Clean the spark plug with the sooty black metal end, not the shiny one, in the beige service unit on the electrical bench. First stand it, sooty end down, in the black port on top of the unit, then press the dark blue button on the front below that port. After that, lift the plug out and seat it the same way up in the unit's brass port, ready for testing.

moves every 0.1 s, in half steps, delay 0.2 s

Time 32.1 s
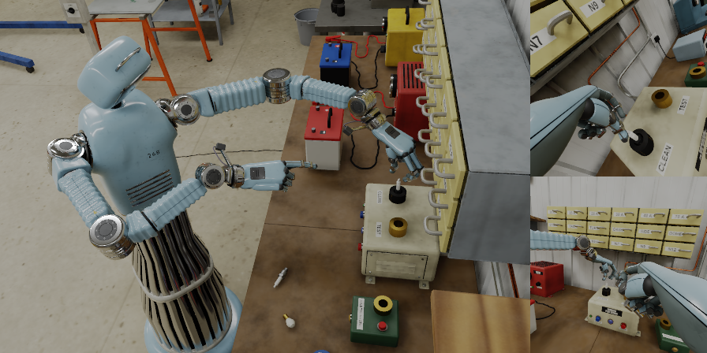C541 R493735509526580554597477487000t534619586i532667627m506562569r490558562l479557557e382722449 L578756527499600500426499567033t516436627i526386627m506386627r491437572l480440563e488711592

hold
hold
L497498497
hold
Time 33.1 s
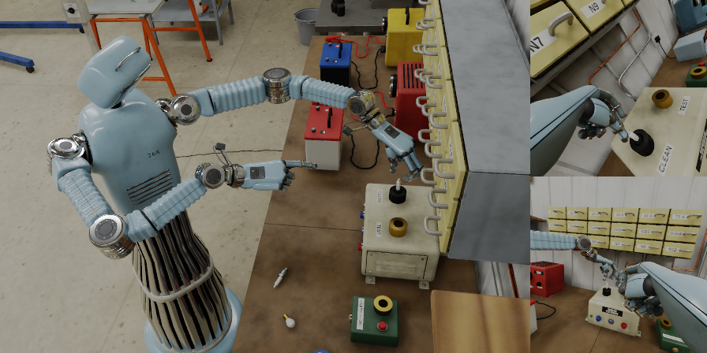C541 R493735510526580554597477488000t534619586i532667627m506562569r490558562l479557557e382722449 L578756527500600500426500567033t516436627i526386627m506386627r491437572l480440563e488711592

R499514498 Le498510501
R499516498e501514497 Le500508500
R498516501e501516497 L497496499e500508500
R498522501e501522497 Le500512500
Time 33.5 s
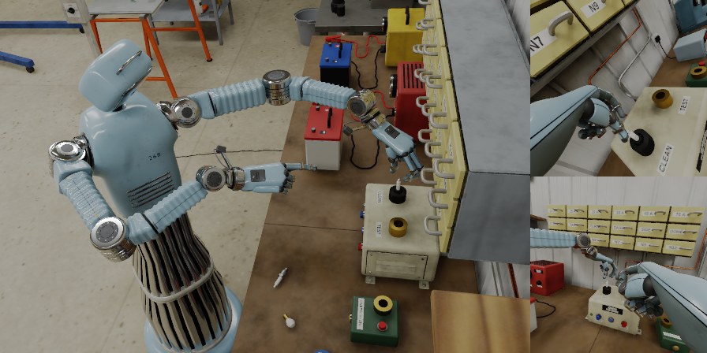C541 R493737509526580554597477488000t534619586i532667627m506562569r490558562l479557557e382724449 L578756527500600500426500567033t516436627i526386627m506386627r491437572l480440563e488712592

R500526500e501526497 Le500514500
R500528500e501528497 L500496500e500516500
R498530501e501532497 Le502516499
R497534499e502534495 Le502518499
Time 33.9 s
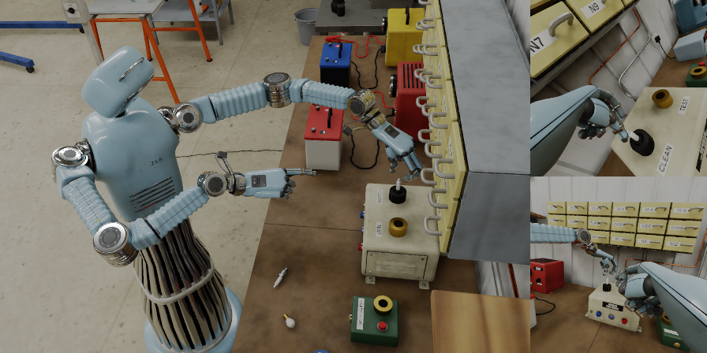C541 R493743510526580554597477488000t534619586i532667627m506562569r490558562l479557557e383729448 L578755527500600500426500567033t516436627i526386627m506386627r491437572l480440563e488715592

R499536498e502538495 Le501520497
R499536498e502540495 Le501522497
R498538501e502540495 Le501522497
R498542501e502542495 Le500522496
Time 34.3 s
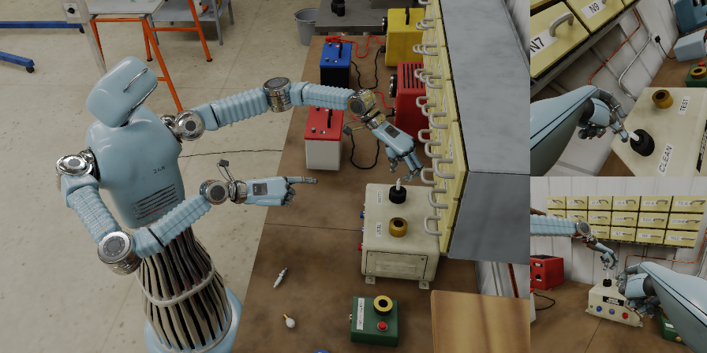C541 R493751509526580554597477488000t534619586i532667627m506562569r490558562l479557557e383737447 L578755527500600500426500567033t516436627i526386627m506386627r491437572l480440563e489719592

R498542501e502544495 Le502524495
R499544498e502544495 Le502524495
R499542498e504544494 Le502524495
R498542501e504546494 Le502526493
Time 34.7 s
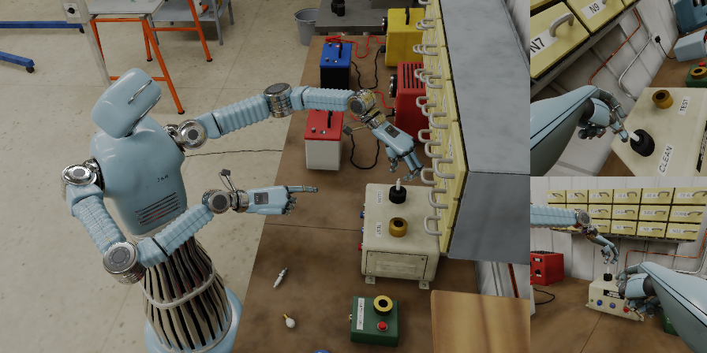C541 R493760510526580554597477488000t534619586i532667627m506562569r490558562l479557557e384746446 L578755527500600500426500567033t516436627i526386627m506386627r491437572l480440563e489724591

R498542501e504546494 Le503526492
R500538500e504542494 Le503524492
R500536500e506538493 Le505526490
R498536501e506540493 Le505526490
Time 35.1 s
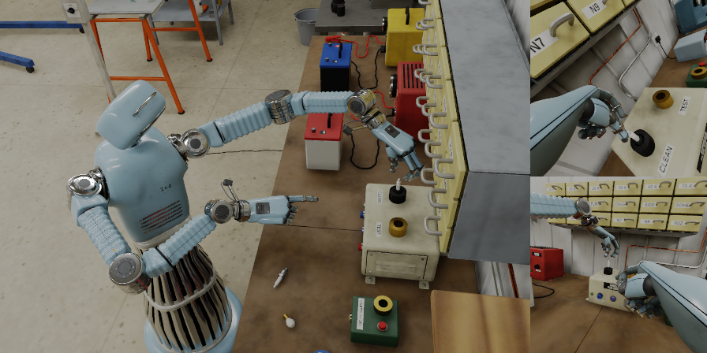C541 R493770509526580554597477488000t534619586i532667627m506562569r490558562l479557557e385756445 L578755527500600500426500567033t516436627i526386627m506386627r491437572l480440563e490729589

R497538499501500502500e506542493 Le505526490
R499536498e506542493 Le504526488
R500536500e506542493 Le506528487
R498534501e505540492 Le506526487
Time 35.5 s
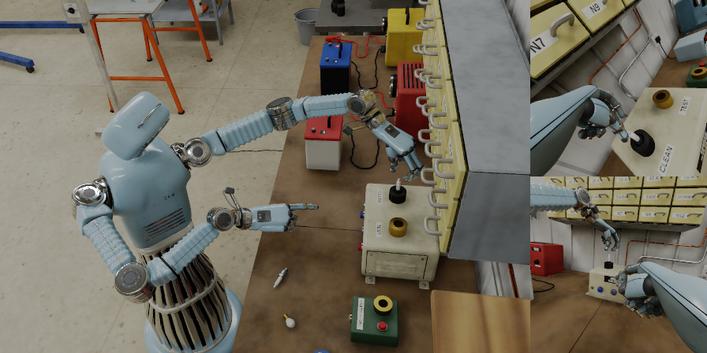C541 R493778509525580554597478488000t534619586i532667627m506562569r490558562l479557557e386765444 L578755527500600500426500567033t516436627i526386627m506386627r491437572l480440563e490735587

R498536501e505540492 Le505526485
R500536500e505542492 Le507526484
R500534500e507540491 Le506526483
R498532501e507540491 L498500501e507528480
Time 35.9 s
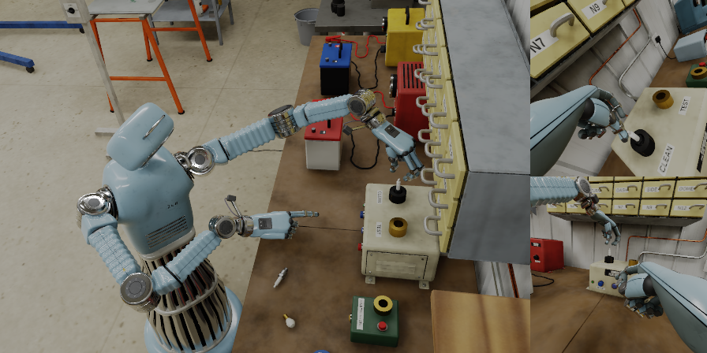C541 R493786509525580555597478488000t534619586i532667627m506562569r490558562l479557557e387774442 L578755527500600500426500567033t516436627i526386627m506386627r491437572l480440563e492741583

R498530501e507538491 Le507528480
R498528501e509536490 Le507526478
R498524501e507532491 Le507522478
R497522499e506526493 L499500498e506518483
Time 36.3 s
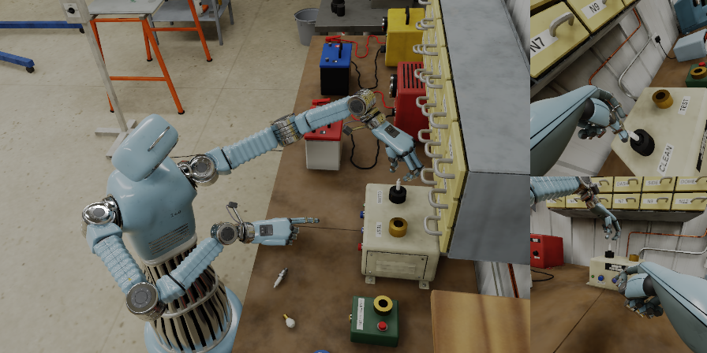C541 R493793510525580555597478488000t534619586i532667627m506562569r490558562l479557557e389783441 L578755527500600500426500567033t516436627i526386627m506386627r491437572l480440563e493746579

R498518501e504520494 Le503512486
R498516501e505518496 Le504510488
R500512500e503514497
R500508500e501510497 L499502498
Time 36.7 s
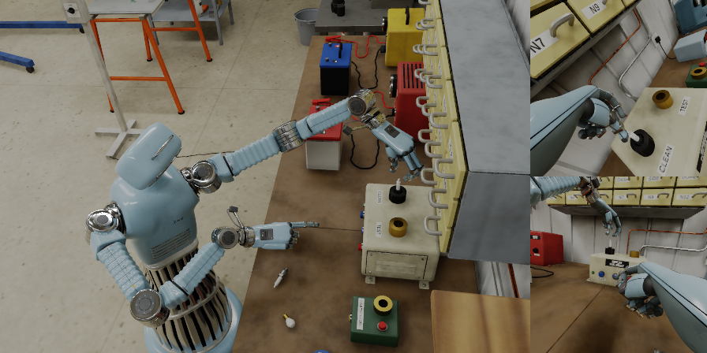C541 R493798510525580555597478488000t534619586i532667627m506562569r490558562l479557557e390789439 L578755527500600500426500567033t516436627i526386627m506386627r491437572l480440563e495750575

R498504501499500498500e501506497
R498502501
hold
hold
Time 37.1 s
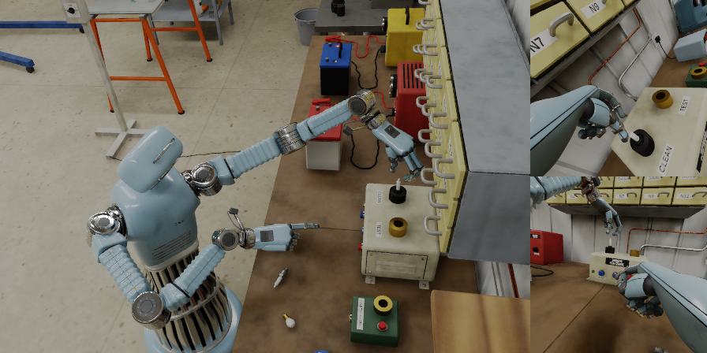C541 R493799510526580554597477488000t534619586i532667627m506562569r490558562l479557557e391791439 L578755527500600500426500567033t516436627i526386627m506386627r491437572l480440563e495752573

R515508516 L499512503t500495500i500505500m500505500
R533518535 L499524503i500503500m500503500r500500498l500500499
R549526550 L500530504i500504500m500504500r499500500l501500500
R561528558501500497500 L497528503
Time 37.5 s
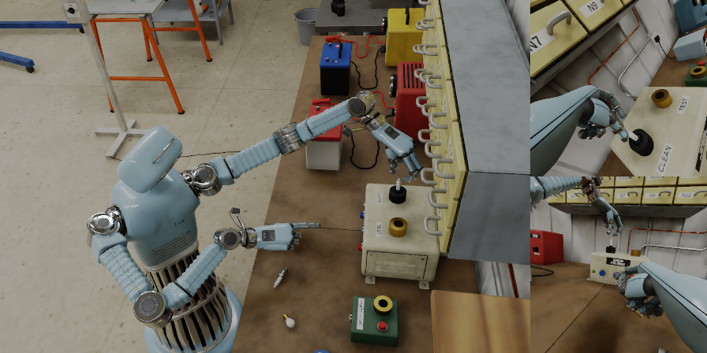C541 R495801512526580554597477488000t534619586i532667627m506562569r490558562l479557557e392792440 L578757527500600500426500567028t516434627i526389627m506388627r491437572l480440563e495752574

R565530563 L496526500
R567532562 L497526499
R569526551e549492565 L500524500
R568520538e545464556 L500518500
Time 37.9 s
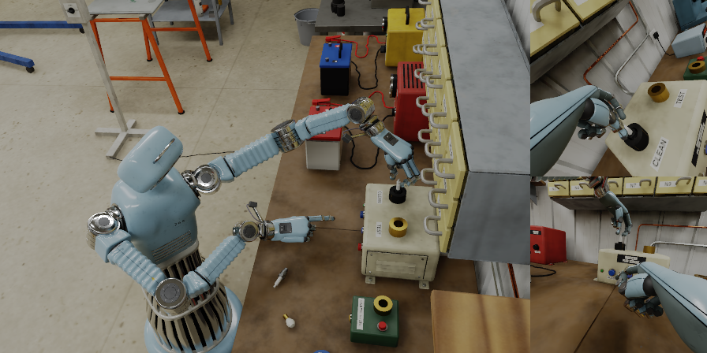C541 R509807525526579555597477488000t534619586i532667627m506562569r490558562l479557557e404795452 L578763528500600500426500567024t516431627i526391627m506391627r490437572l479440563e493754580

R564512521501502497500e539454545 L498510501
R554506507e530458538
R540502499e522468528
R530500495e515474522
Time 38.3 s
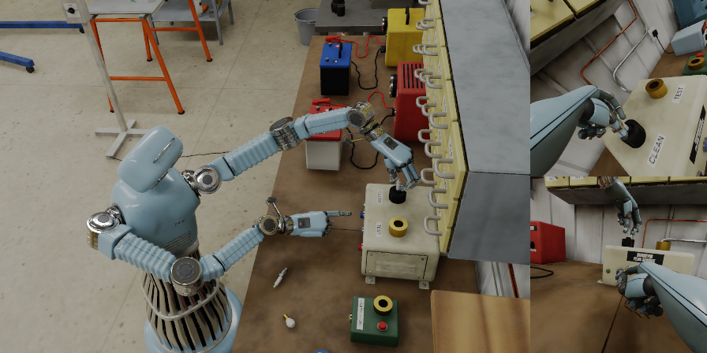C541 R524811532526579555596477488000t534619586i532667627m506562569r490558562l479557557e414788464 L578767528500600500426500567024t516431627i526391627m506391627r490437572l479440563e492754583

R524500495e512478519
R520498497e509480518 L497498499
R512498498
R505498496
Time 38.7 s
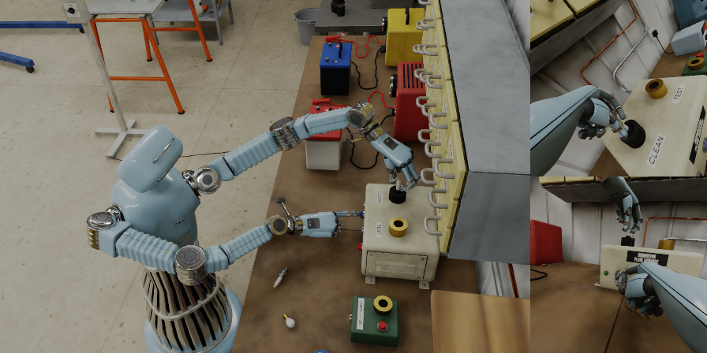C541 R530812531527579555596476488000t534619586i532666628m506562569r490558562l479557557e418782470 L578767528500600500426500567024t516431627i526391627m506391627r490437572l479440563e492754583

Ri500504498
R501500497500500500500
Ri500505497
Ri500505497
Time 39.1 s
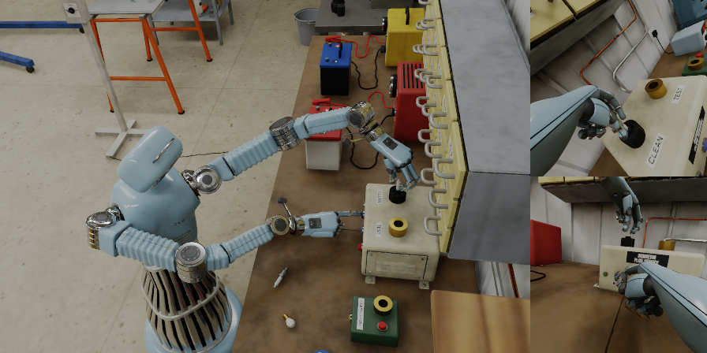C541 R531811531527579555596476488000t534619586i532664629m506562569r490558562l479557557e418780471 L578767528500600500426500567024t516431627i526391627m506391627r490437572l479440563e492753583

Ri500506496
hold
Ri500507496 L500500500
Ri500507496 L501500502499500498500
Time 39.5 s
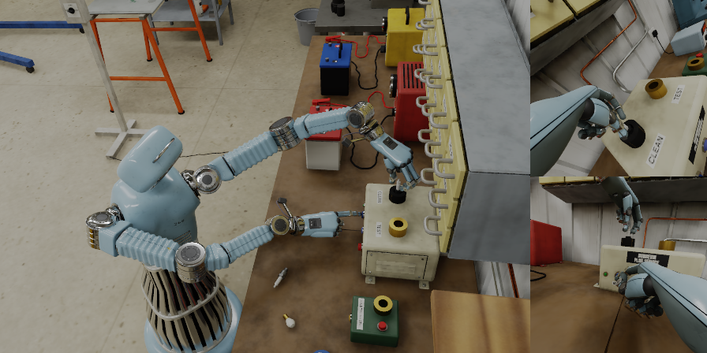C541 R531812531527579555596476488000t534619586i532664628m506562569r490558562l479557557e418780471 L578767528500600500426500567024t516431627i526391627m506391627r490437572l479440563e492753583

Ri500507496
Ri501508495 L500500500
Ri501508495
hold
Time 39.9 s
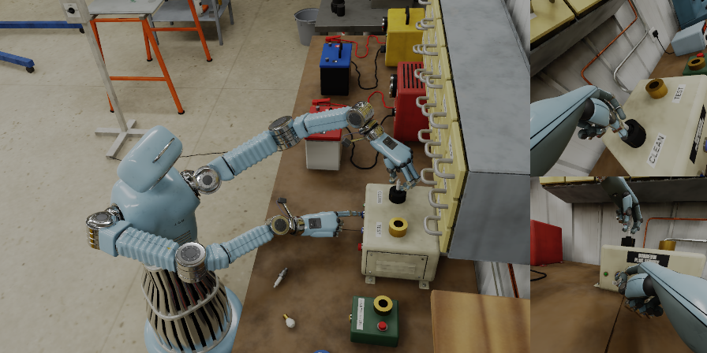C541 R531812531527579555596476488000t534619586i531665628m506562569r490558562l479557557e418780471 L578767528501600500426501567024t516431627i526391627m506391627r490437572l479440563e491753584

Lt500496501i500505500m500505500
Ri501509494 Lt500495500
Lt500496499i500505500m500505500
Li500505500m501505500
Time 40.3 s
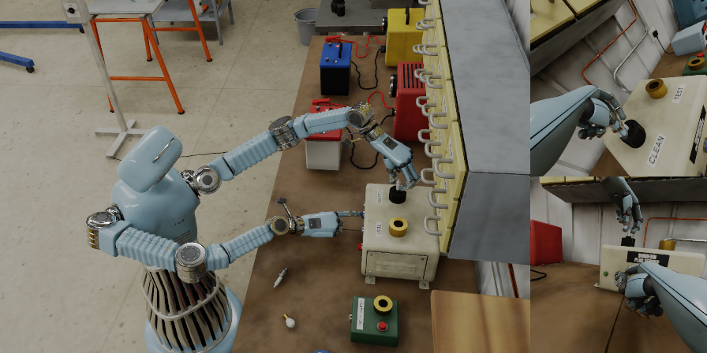C541 R531812531527579555596476488000t534619586i531665628m506562569r490558562l479557557e418780471 L578767528500600500426501567018t516428627i526393627m506393627r490437572l479440563e491753584

Ri501509494 Li500505500m501505500
R503498497 Li500505500m500505500
Ri501510493 Lt500495500i500505500m500505500
Lt500495500i500505500m500502500
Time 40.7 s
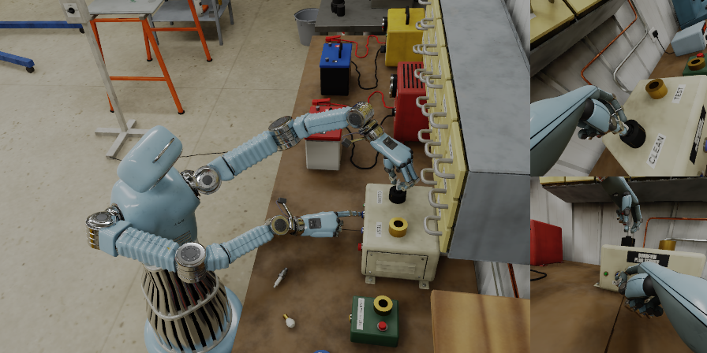C541 R531812531527579555596476488000t534619586i532665628m506562569r490558562l479557557e418780471 L578767528500600500426501567008t517425626i526400627m507400627r490437572l479440563e491753584

Li500499500m500499500
Lt500504500i499501499m500502499r500500499
Ri501510493 Lt500500499i499504498m499505498r500500496l501500497
Lt500498498i499506498m499507498l501500496
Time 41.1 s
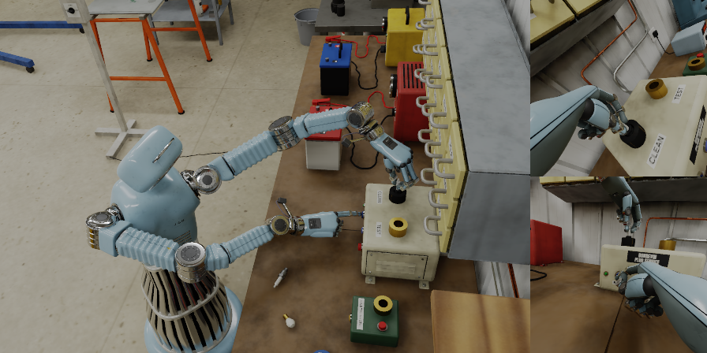C541 R531812531526579555596476488000t534619586i531666627m506562569r490558562l479557557e418780471 L578767528501600500426501567004t516422627i526402628m507401628r490437572l479440563e491753584

Ri501511493 L500502500m500505498r500500496
Ri501510494 L500504500t501493497i499507499m500506499r500500496l501500496
Ri501511493 Lr500500496
Ri502511493 Lt501493497m499506499r500500496l501500497
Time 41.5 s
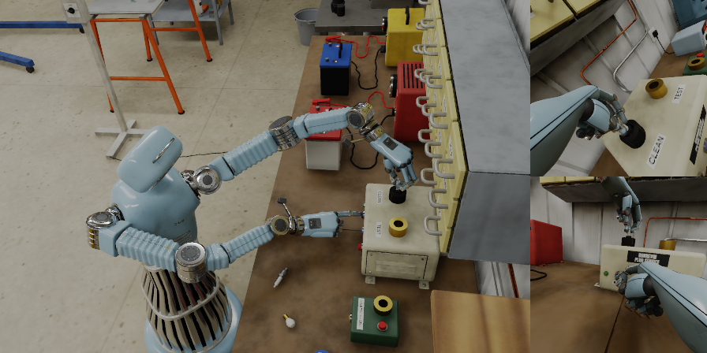C541 R531812531526579555596476488000t534619586i531666627m506562569r490558562l479557557e418780471 L578767528501600500426501567003t516424626i526404626m507405626r491437568l479440559e491753584

L499502498t501492497i498507499r500500496l500500497
Lt501490496i498507498m500506498l500500497
Lr499500496l500500497
Ri502511492 Lt501491496m500505499l500499497
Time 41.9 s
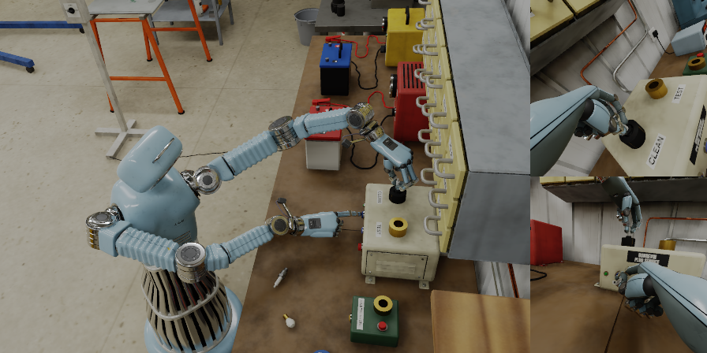C541 R531812531526579555596476488000t534619586i532666628m506562569r490558562l479557557e418780471 L578767527501600500426501567001t516423626i526406627m506407626r491438563l479439555e491753584

Ri502512492 Lr499499497
Ll500499498
Ri501512491 Lt501492497m500504499r500498498
Ri502513490 Lt501491497i497507498m500505499
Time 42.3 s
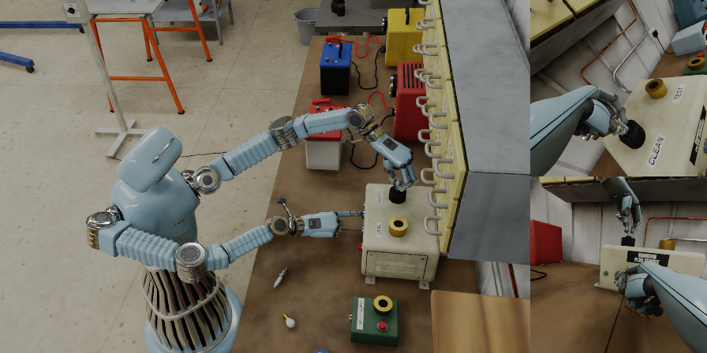C541 R531812531527579555596476488000t534619586i532666628m506562569r490558562l479557557e418780471 L578767527501600500426501567000t516423625i526406627m507407626r490438559l478438552e491753584

Lr500498499
Lt501491496
Li498509497
hold
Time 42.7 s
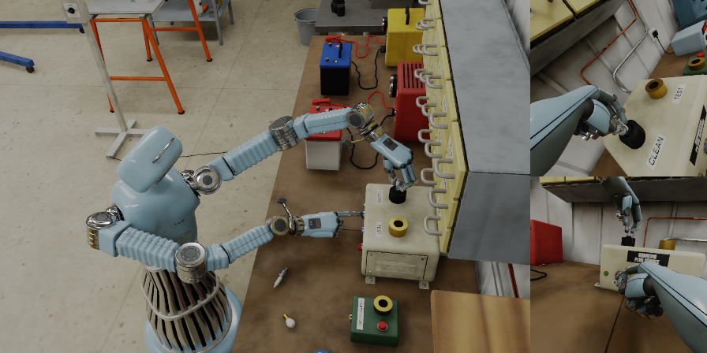C541 R531812531526579555596476488000t534619586i532666627m506562569r490558562l479557557e418780471 L578767527501600500426501567001t516423626i526405627m507407627r490436558l478438551e491753584

hold
hold
hold
hold
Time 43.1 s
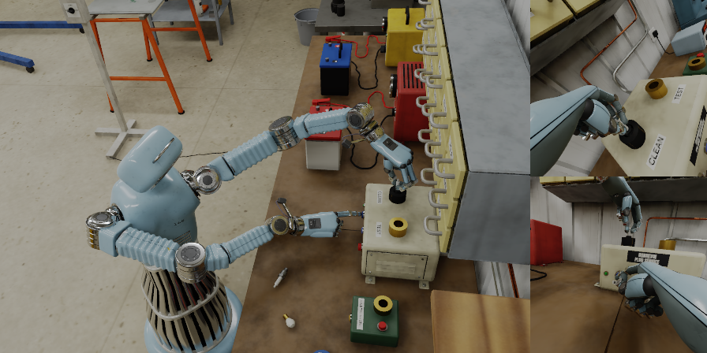C541 R531812531526579555596476488000t534619586i532666627m506562569r490558562l479557557e418780471 L578767527501600499426501567001t517423625i526406627m507407626r490436558l478438551e491753584

hold
Ri501513491
hold
hold
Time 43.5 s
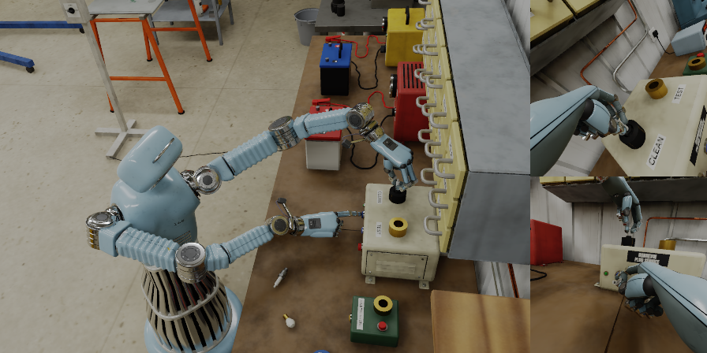C541 R531812531526579555596476488000t534619586i532666627m506562569r490558562l479557557e418780471 L578767527501600500426501567001t517423625i526406627m507407626r490436558l478438551e491753584

hold
Ri502513491
hold
hold
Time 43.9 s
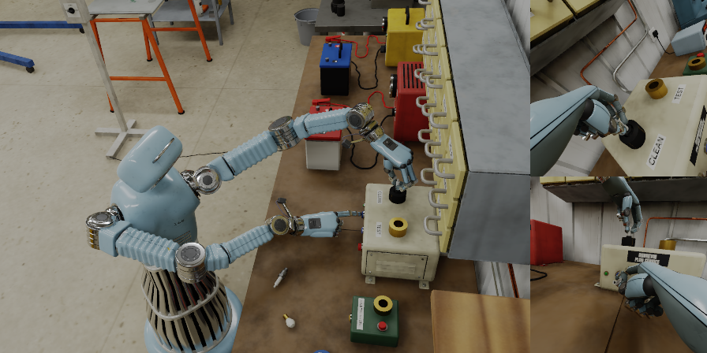C541 R531812532526579555596476488000t534619586i531667627m506562569r490558562l479557557e418780471 L578767527501600500426501567001t517423625i526406627m507407626r490436558l478438551e491753584

hold
hold
Ri502513490
hold
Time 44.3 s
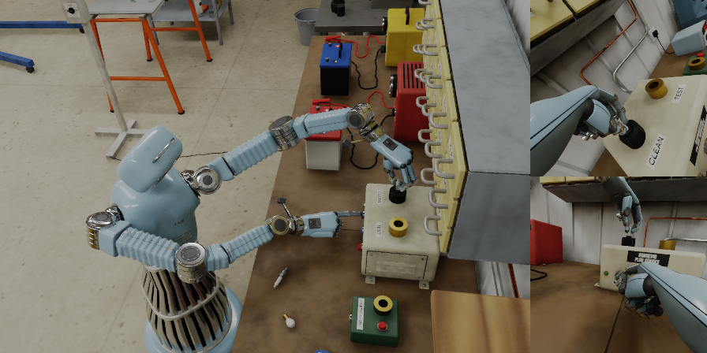C541 R531812532526579555596476488000t534619586i531667627m506562569r490558562l479557557e418780471 L578767527501600500426501567001t517423625i526406627m507407626r490436558l478438551e491753584

hold
Ri502513491
hold
hold
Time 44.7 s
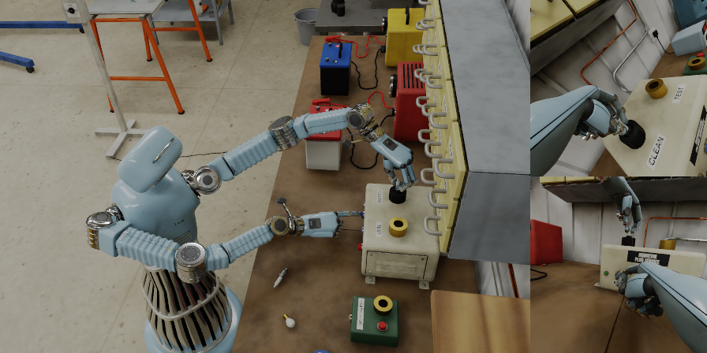C541 R531812532526579555596476488000t534619586i532667627m506562569r490558562l479557557e418780471 L578767527501600500426501567001t517423625i526406627m507407626r490436558l478438551e491753584

hold
hold
hold
Ri503513491
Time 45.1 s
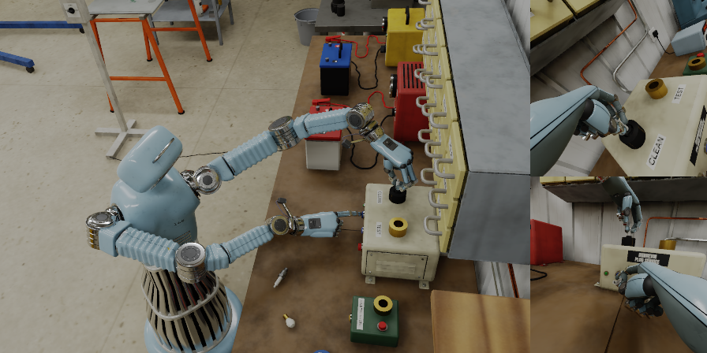C541 R531812532526579555596476488000t534619586i532667627m506562569r490558562l479557557e418780471 L578767527501600500426501567001t517423625i526406627m507407626r490436558l478438551e491753584

hold
hold
hold
Ri502513491
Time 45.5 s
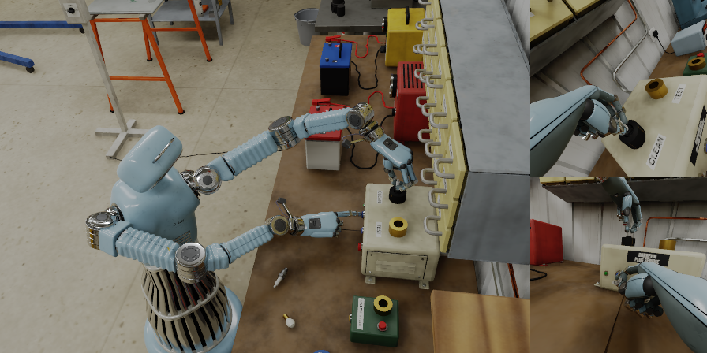C541 R531812531526579555596476488000t534619586i532667627m506562569r490558562l479557557e418780471 L578767527501600500426501567001t517423625i526406627m507407626r490436558l478438551e491753584

hold
Lt501491497i497509496
hold
hold
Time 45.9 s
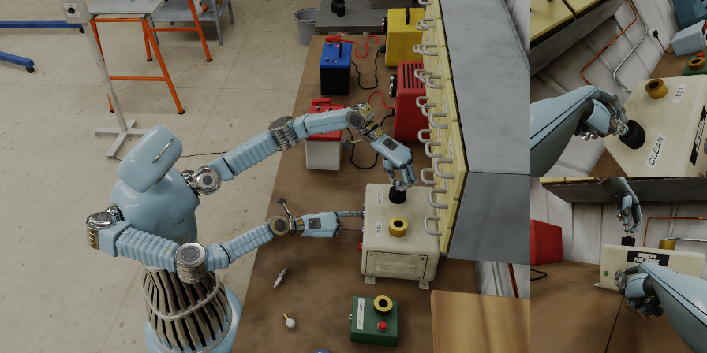C541 R531812531526579555596476488000t534619586i532667627m506562569r490558562l479557557e418780471 L578767527501600500426501567001t517423625i526406627m507407626r490436558l478438551e491753584

hold
hold
hold
hold
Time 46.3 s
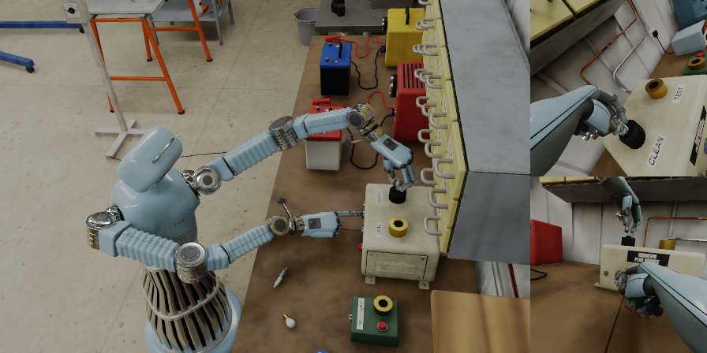C541 R531812531526579555596476488000t534619586i532667627m506562569r490558562l479557557e418780471 L578767527501600500426501567001t517424626i526406627m507407626r490436558l478438551e491753584

Ri502514490 L498502501
L498506501
L499508503
L501510502
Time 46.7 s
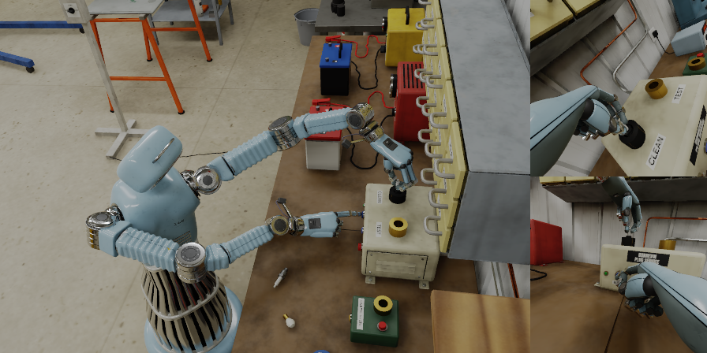C541 R531812531526579555596476488000t534619586i532667627m506562569r490558562l479557557e418780471 L578768527501600499426501567001t517424626i526406627m507407626r490436558l478438551e491753584

hold
hold
hold
hold
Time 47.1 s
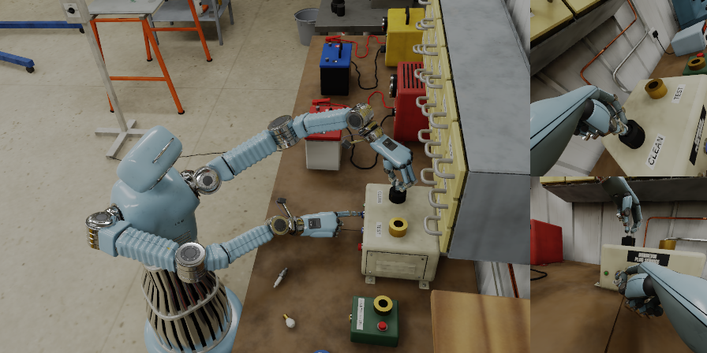C541 R530812532526579555596476488000t534619586i532667627m506562569r490558562l479557557e418780471 L578768527501600499426501567001t517424626i526406627m507407626r490436558l478438551e491753585

hold
hold
hold
Ri502513491
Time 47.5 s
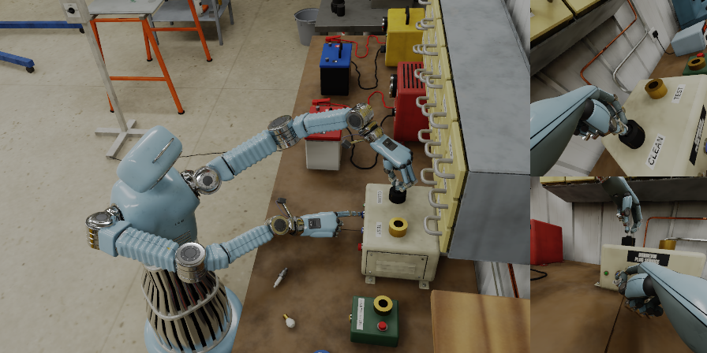C541 R530812532526579555596476488000t534619586i532667627m506562569r490558562l479557557e418780471 L578768527501600499426501567001t517424626i526406627m507407626r490436558l478438551e491753585

hold
hold
Ri502513490
Ri502514489
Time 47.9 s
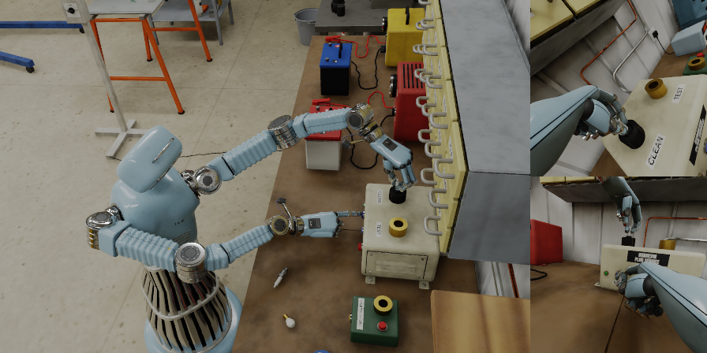C541 R530812531526579555596476488000t534619586i532667628m506562569r490558562l479557557e418780471 L578768527501600499426501567001t517424626i526405627m507407626r490436558l478438551e491753585

hold
Ri502513490
hold
hold
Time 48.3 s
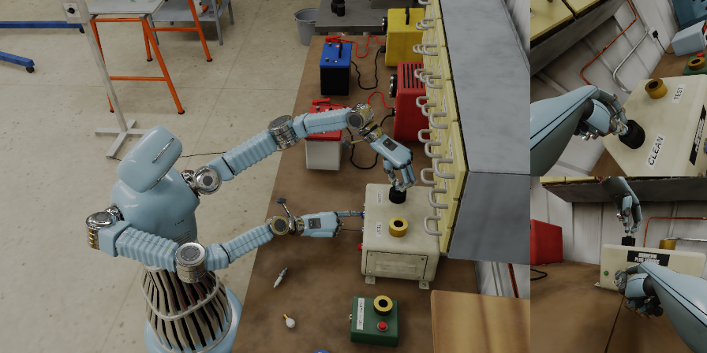C541 R530812532526579555596476488000t534619586i532667627m506562569r490558562l479557557e418780471 L578768527501600499426501567001t517424626i526405627m507407626r490436558l478438551e491753585

hold
hold
hold
Ri502513491
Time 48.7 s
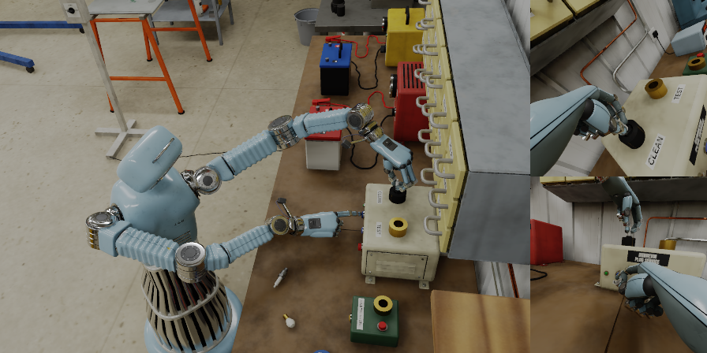C541 R530812532526579555596476488000t534619586i532667627m506562569r490558562l479557557e418780471 L578768527501600499426501567001t517424626i526405627m507407626r490436558l478438551e491753585

hold
hold
Li497510496m499503500
Ri502512491
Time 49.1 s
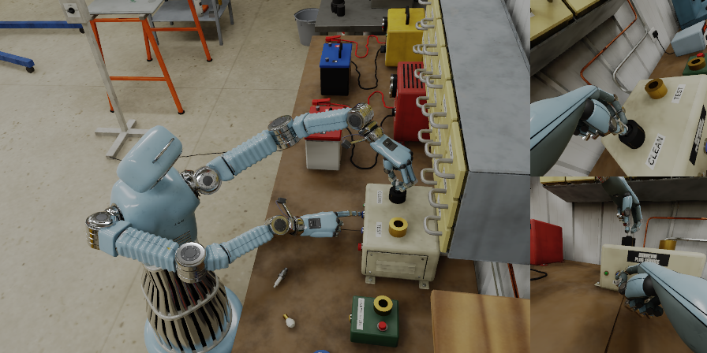C541 R530812532526579555596476488000t534619586i532667627m506562569r490558562l479557557e418780471 L578768527501600499426501567001t517424626i526405627m507407626r490436558l478438551e491753585

hold
Ri501512492 L501508502
hold
hold
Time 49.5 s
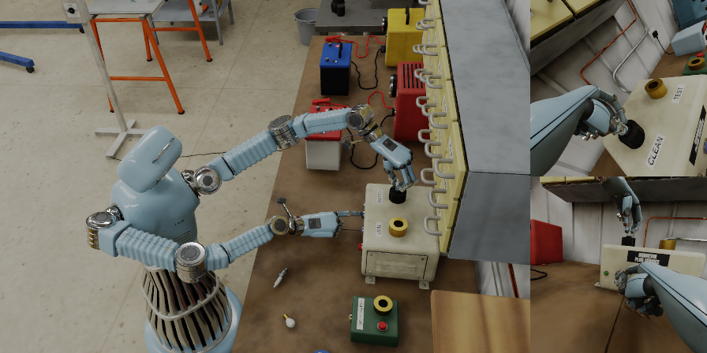C541 R531812531526579555596476488000t534619586i532667627m506562569r490558562l479557557e418780471 L578768527501600499426501567001t517423626i525405627m506407626r490436558l478438551e491753585

hold
Ri502512491
hold
hold
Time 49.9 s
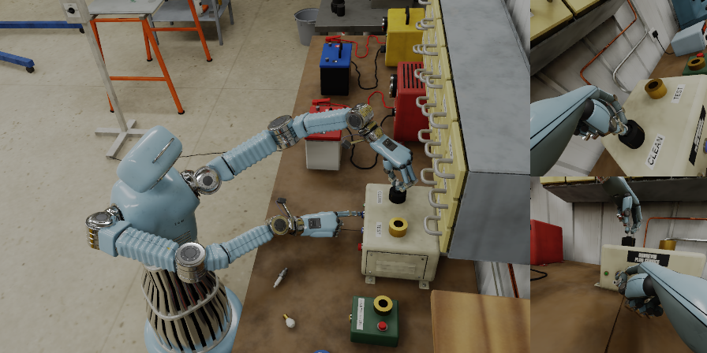C541 R530812532526579555596476488000t534619586i532667627m506562569r490558562l479557557e418780471 L578768527501600499426501567001t516423626i525405627m506407626r490436558l478438551e491753585

hold
hold
hold
hold
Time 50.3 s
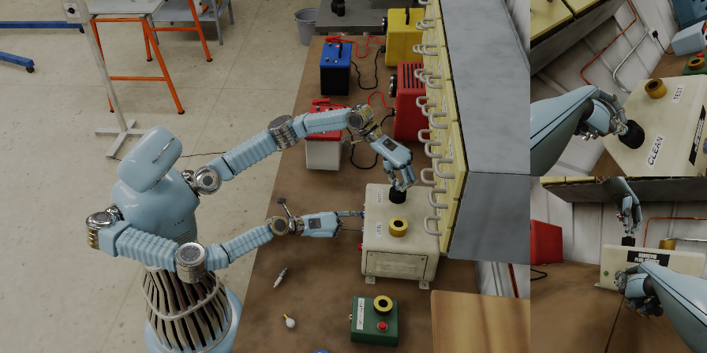C541 R531812531526579555596476488000t534619586i532667627m506562569r490558562l479557557e418780471 L578768527501600499426501567001t516423626i525405627m506407626r490436558l478438551e491753585

hold
hold
hold
hold
